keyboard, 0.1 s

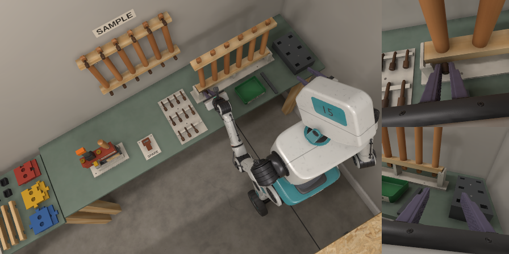R 452 1497 790, -60 26 75, 78 0 63, 70. L -87 1554 733, -37 66 65, 87 0 49, 17. Base. Camera 1631, -11 94 32, 99 12 0

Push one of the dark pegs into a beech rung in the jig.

L> x17
